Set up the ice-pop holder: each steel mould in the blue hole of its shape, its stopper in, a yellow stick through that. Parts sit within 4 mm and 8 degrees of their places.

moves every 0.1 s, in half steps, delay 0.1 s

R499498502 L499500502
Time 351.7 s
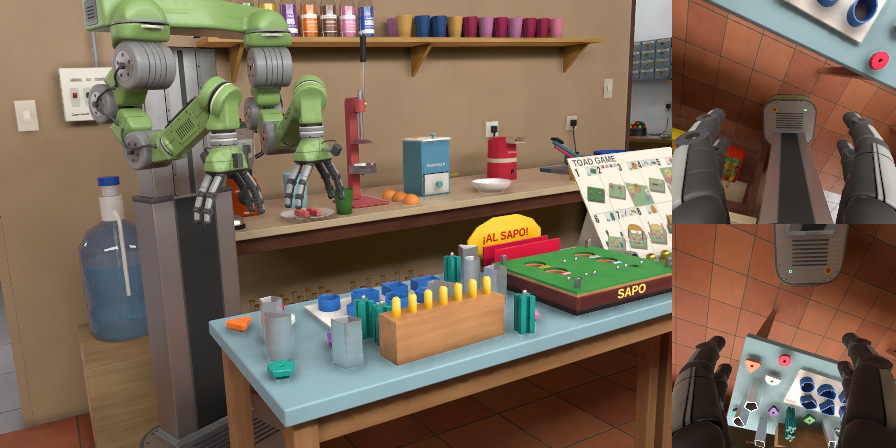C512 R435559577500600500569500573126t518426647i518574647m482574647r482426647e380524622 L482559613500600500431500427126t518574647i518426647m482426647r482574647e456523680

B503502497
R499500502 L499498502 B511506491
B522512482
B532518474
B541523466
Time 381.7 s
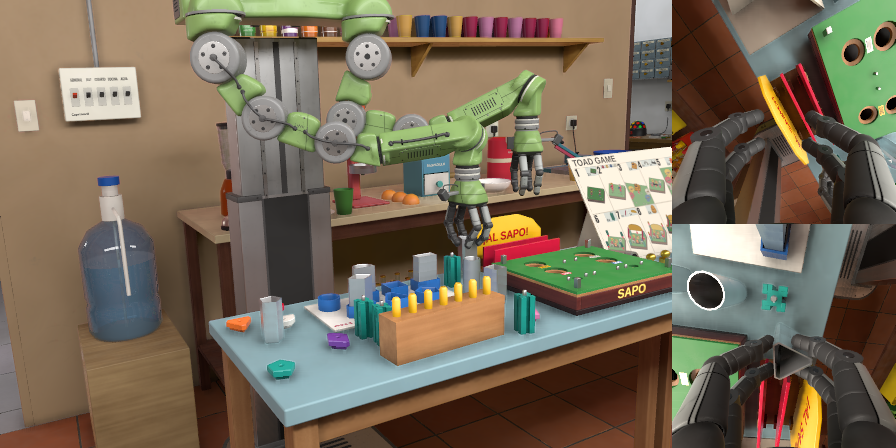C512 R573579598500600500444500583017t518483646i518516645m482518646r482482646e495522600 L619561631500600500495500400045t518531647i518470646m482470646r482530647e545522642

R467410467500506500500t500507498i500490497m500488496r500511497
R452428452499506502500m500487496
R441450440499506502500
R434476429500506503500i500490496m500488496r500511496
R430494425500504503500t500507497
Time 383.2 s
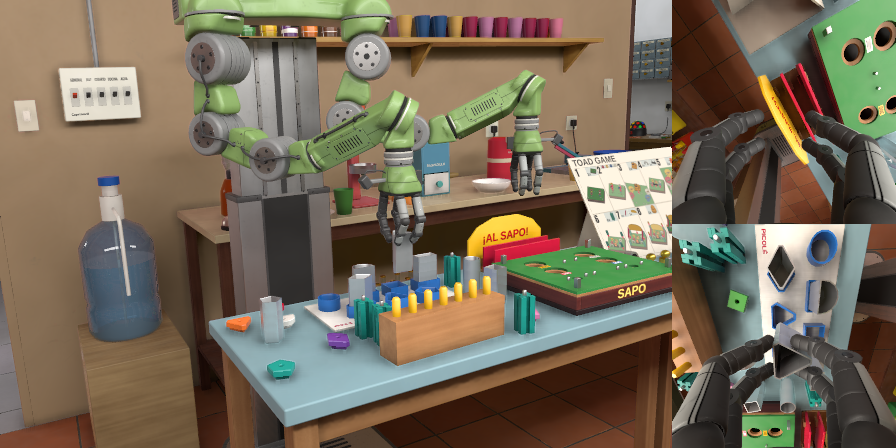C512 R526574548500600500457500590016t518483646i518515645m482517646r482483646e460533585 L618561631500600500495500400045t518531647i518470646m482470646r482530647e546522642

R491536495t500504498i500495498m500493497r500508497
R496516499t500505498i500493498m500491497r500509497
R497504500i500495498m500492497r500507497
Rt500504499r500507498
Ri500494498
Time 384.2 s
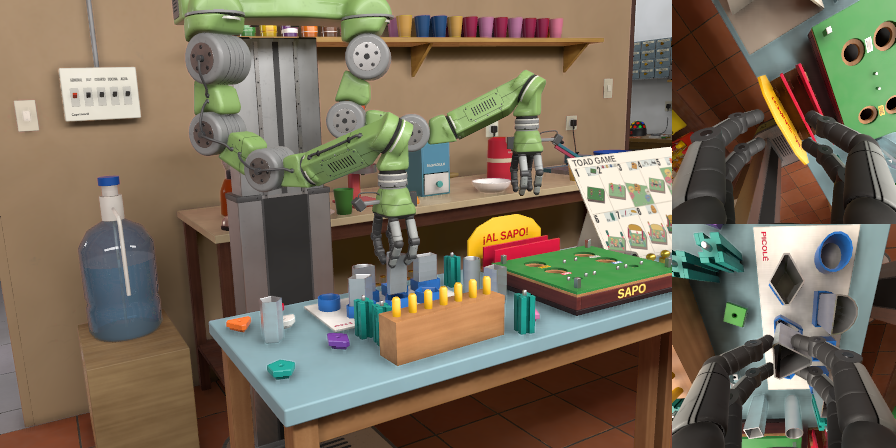C512 R524583547500600500458500591017t518483646i518516646m482517646r482482646e459536585 L618561631500600500495500400045t518531647i518470646m482470646r482530647e546522642

R497526500
R497526500
R497526500
R497520500
R497512500t500504499i500496499m500494498r500506498
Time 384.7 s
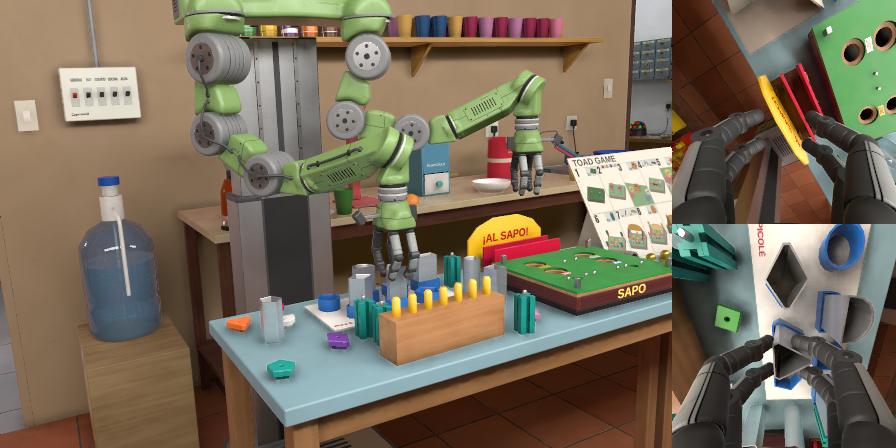C512 R524590547500600501458500591017t518483646i518516646m482517646r482482646e458539586 L618561631500600500495500400045t518531647i518470646m482470646r482530647e546522642

Rt500501500i500499500m500498500r500502500
R496502502t500499500i500501500m500501500r500499500
Rt500498500i500501500m500501500r500498500
Ri500502500m500502500
Rm500501500
hold
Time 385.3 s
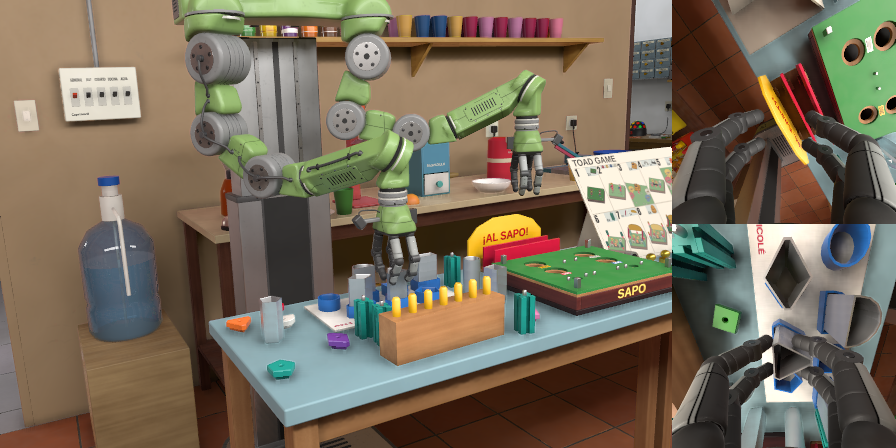C512 R524590547500600501458500591021t518481646i518517646m482519646r482480646e458539586 L619561631500600500495500400045t518531647i518470646m482470646r482530647e546522642

R497496500t500498500i500503500m500503500r500498500
R497482500t500492500i500511500m500510500r500492500
R500464503500504500500i500513500m500511500
R514454512500516500500i500509500m500507500
R532452521500528500500t500499500i500501500m500501500r500499500
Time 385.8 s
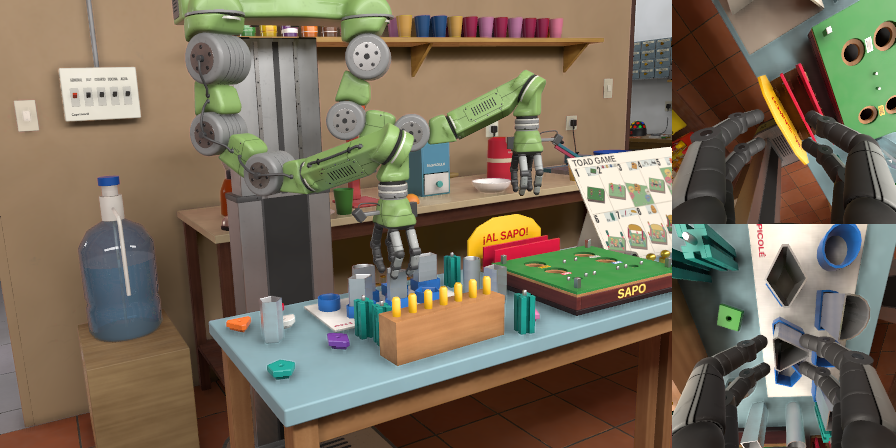C512 R525584548500600500463500593039t518473646i518529646m482528646r482473646e460537585 L618561631500600500495500400045t518531647i518470646m482470646r482530647e546522642

R548464530500534500500i500498500m500498500
R560482534500534500500i500498501e544478500
R564494538500536500500i500499501e548484501 Le500496500
R563500540500536500500
R562502541500536500500
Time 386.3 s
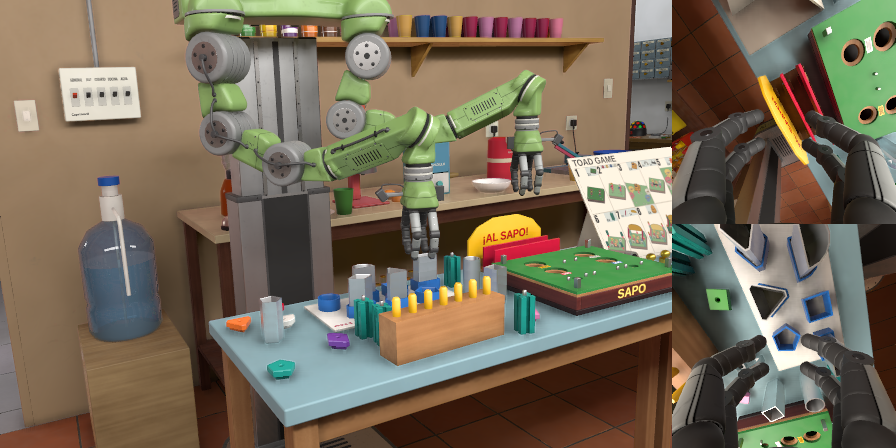C512 R544580558499600500499500600037t518473646i518527647m482527646r482474646e472533585 L619561631500600500495500400045t518531647i518470646m482470646r482530647e545522642

R563500540500536497500
R563502540500536497500
R562502539500536497500
R562500539500536497500
R560502537501534498500
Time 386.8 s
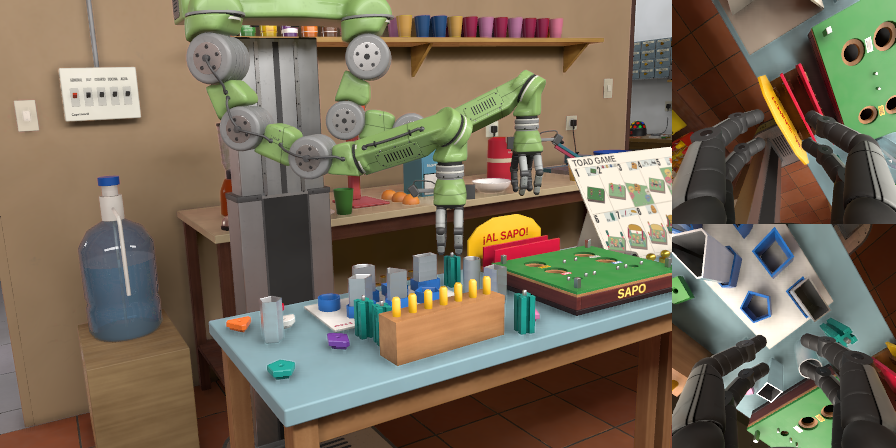C512 R562581568500600500532500595037t518473646i518527647m482527646r482474646e486529587 L619561631500600500495500400045t518531647i518470646m482470646r482530647e545522642

R553508534501532498500
R542514528500528497500
R523514516500516497500
R505510504
hold
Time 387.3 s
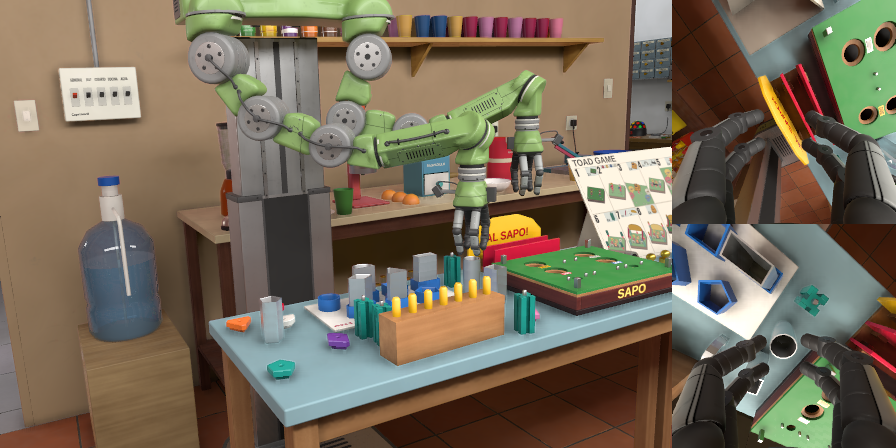C512 R570584572500600500547500588037t518473646i518527647m482527646r482474646e494524588 L619561631500600500495500400045t518531647i518470646m482470646r482530647e545522642

R496500499
hold
hold
R497514500
R496528499500502500500t500502501i500497500m500498501r500502501
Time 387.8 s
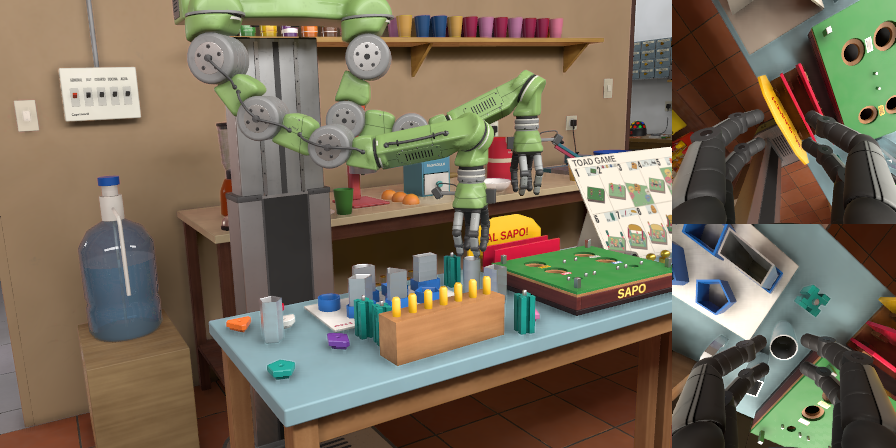C512 R570585572500600500547500588037t518473646i518527647m482527646r482474646e494525588 L619561631500600500495500400045t518531647i518470646m482470646r482530647e545522642

R496534499t500507501i500491500m500492501r500507501
R497530500t500511500i500488500m500488500r500511500
R497520500t500503499i500496499m500496499r500504499
R497508500t500507498i500491497m500490497r500510497
Rt500502499i500498499m500497499r500502499
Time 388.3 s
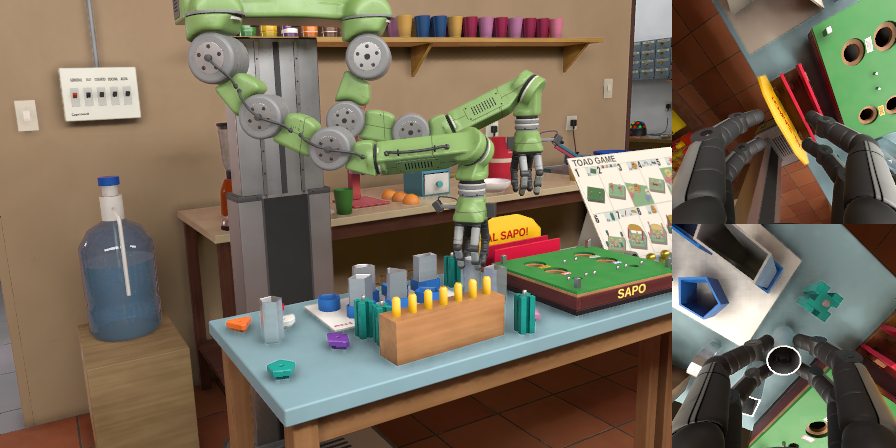C512 R570592572500600500548500588020t518481646i518518646m482518646r482482646e494526588 L618561631500600500495500400045t518531647i518470646m482470646r482530647e545522642

Rt500506499i500493498m500492498r500507498
Rt500508498i500488497m500488497r500511497
Rt500509497i500486495m500486495r500513495
Ri500487496r500513496
hold
R496498502
R496492502
R497476500
R496456499
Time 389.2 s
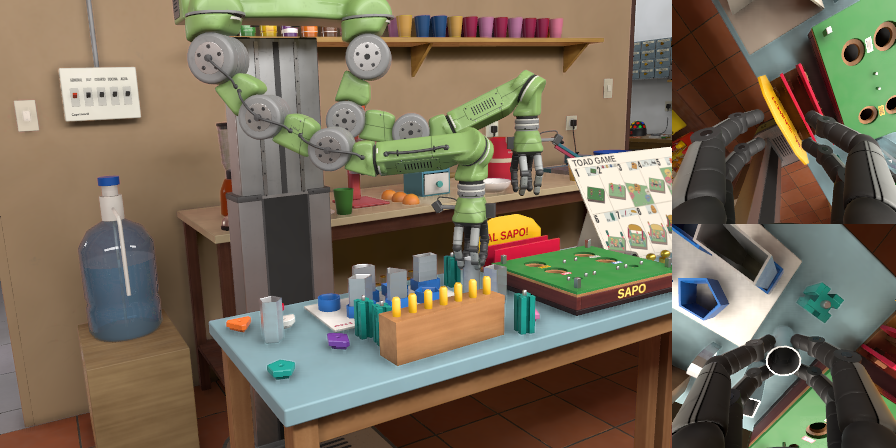C512 R570591572500600500548500588015t519484646i518515646m482516646r482483646e494526588 L619561631500600500495500400045t518531647i518470646m482470646r482530647e545522642

R484430497
R467412493
R443414487
R423428480
R406452476
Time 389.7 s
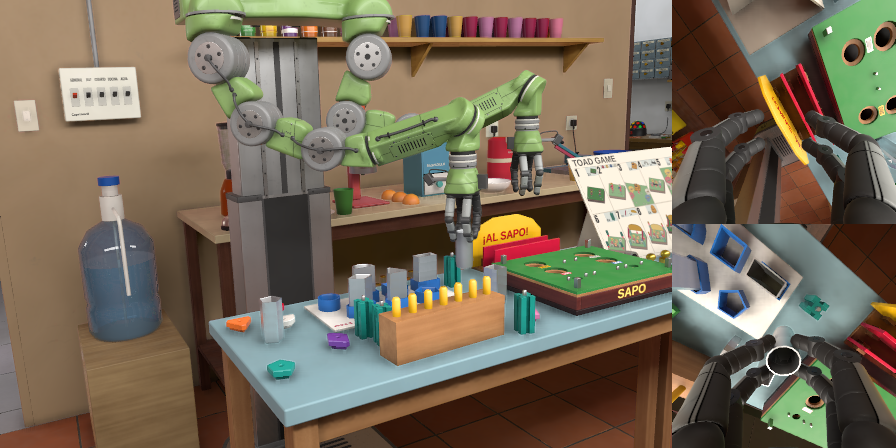C512 R561572570501600500548499588015t519484646i518515646m482516646r482483646e485527588 L619561631500600500495500400045t518531647i518470646m482470646r482530647e545522642

R397472474
R391484471
R391490471
R391494471
R390494473
